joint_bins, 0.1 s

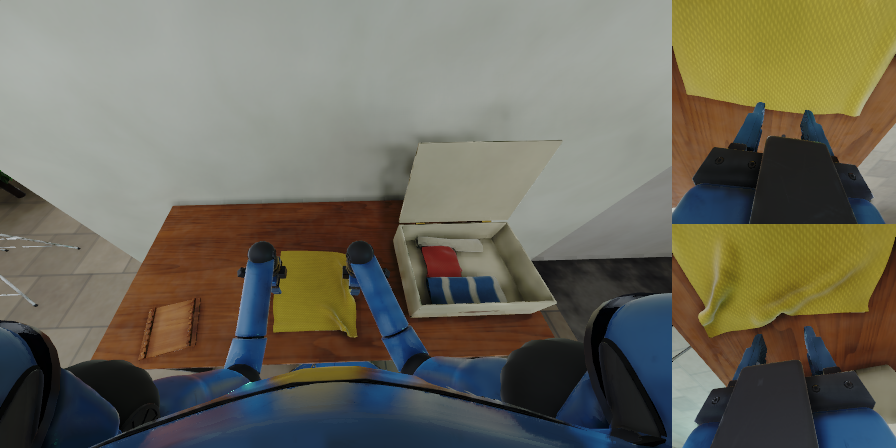R joints -22 1 106 0 -107 -64, 411 -83 92, 0 0 -100, 100 -7 0, 56. L joints -3 0 104 0 -104 -89, 432 198 75, 0 0 -100, -100 4 0, 53. Torso joints 756. Base. Camera 104 -3 873, 60 -2 -80, -4 -100 0

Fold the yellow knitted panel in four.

127 128 124 128 132 129 151 129 130 124 128 129 126 144 128 128 128 128
